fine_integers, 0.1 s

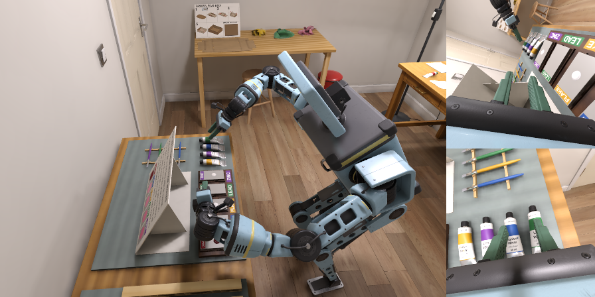R 567 -376 83, 64 -8 -77, -12 -99 0, 46. L 655 64 157, -14 -97 -21, -12 22 -97, 28. Base. Camera 736 840 972, -15 -77 -63, -98 20 -1
56683,-37570,8288,29079,-1796,10585,4595,65507,6357,15698,96,-23068,18535,2831,0,0,0

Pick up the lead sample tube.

56137,-39919,8293,29035,-1867,10640,4596,65495,6348,15708,95,-23074,18531,2831,-4,2,0
